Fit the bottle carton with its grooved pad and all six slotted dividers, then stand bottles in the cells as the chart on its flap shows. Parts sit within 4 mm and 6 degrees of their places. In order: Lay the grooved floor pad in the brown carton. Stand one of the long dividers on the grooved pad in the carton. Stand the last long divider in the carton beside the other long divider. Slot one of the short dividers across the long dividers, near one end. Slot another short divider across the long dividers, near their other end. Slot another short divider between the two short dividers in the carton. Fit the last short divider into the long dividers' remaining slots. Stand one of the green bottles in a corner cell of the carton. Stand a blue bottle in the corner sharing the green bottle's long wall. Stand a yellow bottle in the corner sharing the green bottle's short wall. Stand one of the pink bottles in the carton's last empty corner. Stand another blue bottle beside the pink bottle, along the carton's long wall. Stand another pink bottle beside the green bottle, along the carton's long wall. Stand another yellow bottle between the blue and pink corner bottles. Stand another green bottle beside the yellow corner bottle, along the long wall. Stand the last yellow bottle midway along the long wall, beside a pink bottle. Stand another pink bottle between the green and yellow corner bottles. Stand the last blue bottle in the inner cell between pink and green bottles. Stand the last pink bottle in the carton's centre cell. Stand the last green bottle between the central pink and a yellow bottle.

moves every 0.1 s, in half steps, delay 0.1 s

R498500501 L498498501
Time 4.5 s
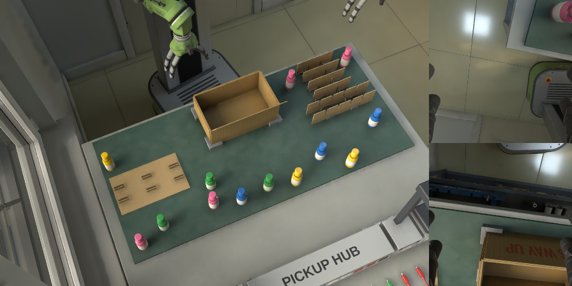C562 R461864526500600500584500554126t518426647i518574647m482574647r482426647e422829586 L628865583500600500416500446126t518574647i518426647m482426647r482574647e561830611

B503496497
B509487491
B518475483
B525464475
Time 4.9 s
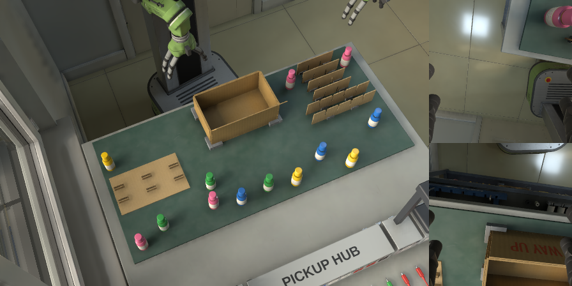C562 R458864523499600499585501552126t518426647i518574647m482574647r482426647e420829584 L626865578499600499415499448126t518574647i518426647m482426647r482574647e560829607

L490496487 B530456469
B532453467
B532454469
B528459472
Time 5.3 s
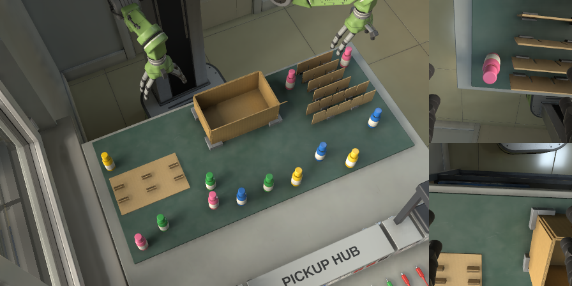C562 R438865500500600500590500544126t518426647i518574647m482574647r482426647e408829567 L610865538500600501410500456126t518574647i518426647m482426647r482574647e549829578

B522468477
B514480485
B505492494
hold
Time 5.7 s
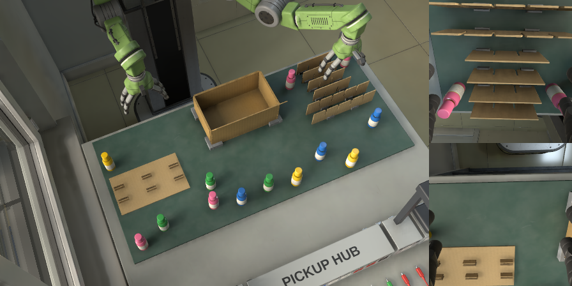C562 R425865487500600501592499538126t518426647i518574647m482574647r482426647e397829555 L599864516500600501408500462126t518574647i518426647m482426647r482574647e539829556

hold
hold
hold
hold
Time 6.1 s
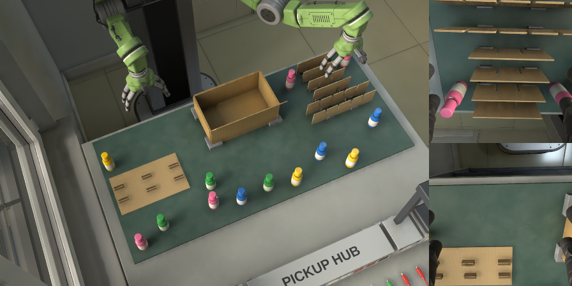C562 R426864490500600500592500539126t518426647i518574647m482574647r482426647e397829555 L601865518499600500408499461126t518574647i518426647m482426647r482574647e539829556

hold
hold
hold
hold
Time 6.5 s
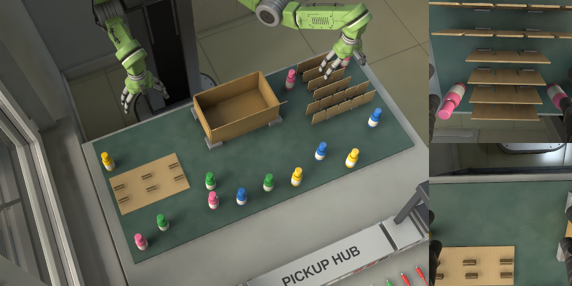C562 R425865488500600500592500538126t518426647i518574647m482574647r482426647e397829555 L600865517500600500408500462126t518574647i518426647m482426647r482574647e539829555

R503504492500494500500t500503500i500497500m500497500r500502500 L499498498500506500500t500497500i500503500m500503500r500497500
R507510480500486500500t500508500i500492500m500492500r500508500 L499496492500514500500t500492500i500509500m500509500r500491500
R512518465500476500500t500512500i500488500m500488500r500512500 L500496485500524500500t500488500i500512500m500512500r500488500
R517526452499468498500t500510500i500489500m500489500r500511500 L501496480500532500500t500490500i500511500m500511500r500489500
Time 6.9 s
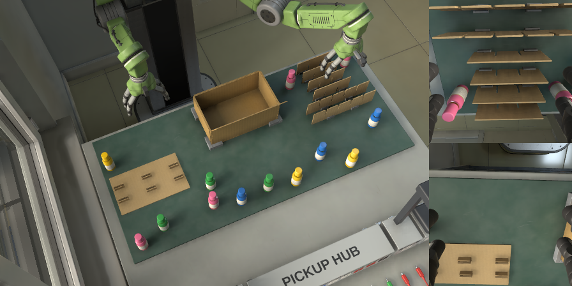C562 R427866486500600500589500545119t518432647i518568647m482568647r482432647e398830553 L600865516499600500405500468119t518568647i518433647m482433647r482567647e539829555

R520528447499464498500t500508500i500489500m500489500r500511500 L500494478500536500500t500492500i500511500m500511500r500489500
R520526447500462500500t500506500i500489500m500489500r500511500 L501496480500536500500t500494500i500511500m500511500r500489500
R520522447497462499500t500505500i500489500m500489500r500511500 L501496482499536498500t500495500i500511500m500511500r500489500
R517518446497462499500t500506500i500496500m500496500r500504500 L502496484499538498500t500494500i500511500m500511500r500489500
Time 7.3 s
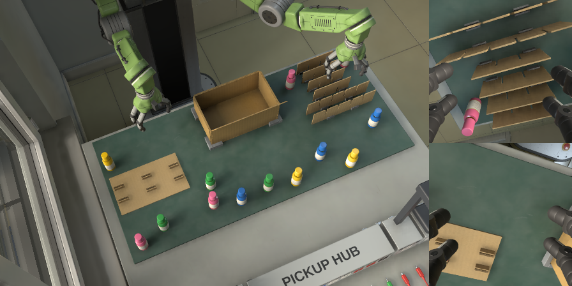C562 R432872474499600501573500568094t518443647i518553647m482553647r482446647e402832542 L601864511499600500400499495094t518557647i518447647m482447647r482553647e541827552

R514514443497462499500t500507500i500496500m500496500r500504500 L502496484500538500500t500493500i500511500m500511500r500489500
R512508439497462499500t500501500i500499500m500499500r500501500 L501498482500536500500t500492500i500511500m500511500r500489500
R509502436497462499500t500503500i500487499m500487499r500513499 L502500484500534500500t500491500i500512500m500512500r500488500
R506498435497462499500t500499500i500499500m500499500r500501500 L501502487500534500500t500491500i500512500m500512500r500488500
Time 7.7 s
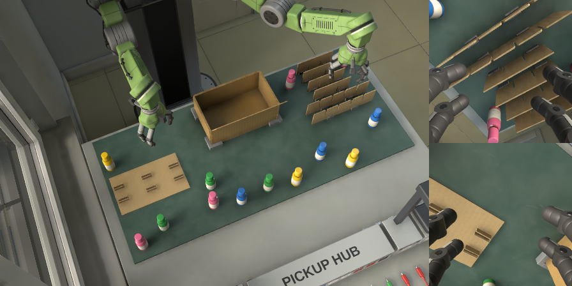C562 R436875461500600500551500586084t518448647i518549647m482549647r482451647e407833531 L602864507500600501403500523072t518548647i518460647m482460647r482540647e542825550

R504492434499464498500t500502500i500498500m500498500r500502500 L500504489498534501500t500491500i500512500m500512500r500488500
R501488433499464498500t500503500i500505500m500504500r500496500 L503502490497534499500t500491500i500512500m500512500r500488500
R495488435497462499500 L502504488499536498500t500488500i500513500m500513500r500487500
R489492440497462499500i500502500m500502500 L499506487500536500500t500488500i500513500m500513500r500487500
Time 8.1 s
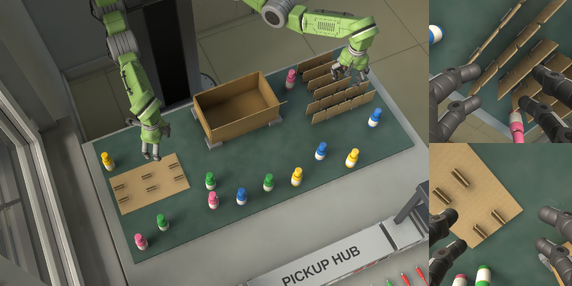C562 R437874446500600501525499597079t518451647i518546647m482546647r482454647e411829518 L603865504500600500412500548046t518536647i518474647m482474647r482526647e543824548

R482498445497462499500 L499506487500536500500t500487500i500506500m500506500r500494500
R476502451498464501500 L499508487500538500500t500487500i500505500m500505500r500495500
R468508459498466501500 L499510487500538500500t500496499i500503499m500503499r500497499
R464516469497466499500 L499510487500536500500t500494498i500513496m500513496r500487496
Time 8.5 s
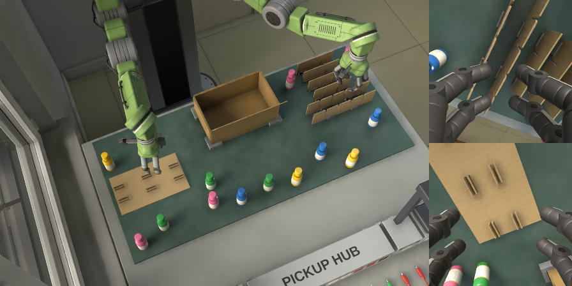C562 R434874434500600501497499600079t518452647i518547647m482547647r482453647e412825508 L604868501499600500429499571020t518520647i518483647m482483647r482517647e544822546

R462534476497466499500 L499512487499536498500t500497500i500501500m500501500r500499500
R467550481499466498500 L499512487497534499500t500496499i500504498m500504498r500496498
R475560486500470500500 L497510488498530501500t500490497i500511495m500511495r500489495
R484562491498478501500 L498508490500526500500t500500501i500497501m500497501r500503501
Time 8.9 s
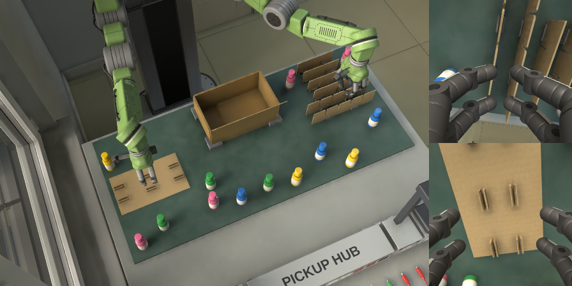C562 R427883428500600501471499596079t518452647i518547647m482547647r482453647e410826503 L604871498500600500451500587010t518516646i518490645m482490645r482510645e544822545

R491550499498486501500 L498506494500518500500t500498500i500502500m500502500r500498500
R496530501497492499500 L499502496499510498500t500503502i500491504m500492503r500508503
R499512503 Li500494502
L496498501500502500500
